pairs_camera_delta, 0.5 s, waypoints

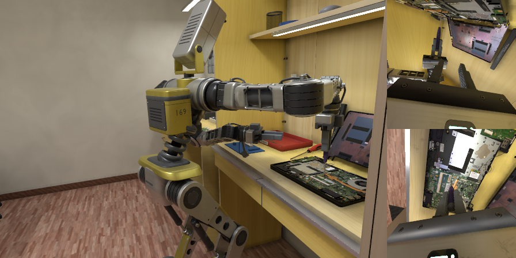R 454 62 861, 6 97 22, 67 -20 72, 13. L 336 27 982, 90 5 -43, 43 -22 87, 36. Base. Camera 399, -5 -97 -22

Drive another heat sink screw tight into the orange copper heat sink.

R: position x=+2 y=+4 z=+2 rotation rx=+3.7 ry=+65.0 rz=+14.7 grip=-13 | L: position x=+1 y=+0 z=+0 rotation rx=+0.0 ry=+0.0 rz=+0.1
